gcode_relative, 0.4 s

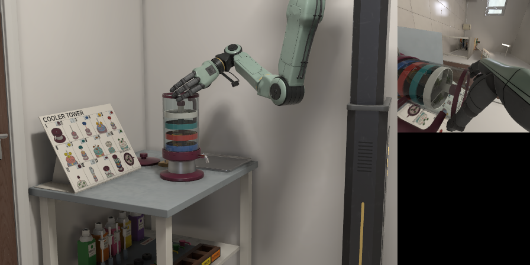R 575 -119 320, 81 12 -57, -15 99 -1, 115, tips 20 -21 143, 27 132 146, 5 132 148, -16 125 146. Camera -238 1842 548, 35 -92 -17, -93 -36 -1

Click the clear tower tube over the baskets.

G91 G1 X-0.8 Y-0.1 Z2.6
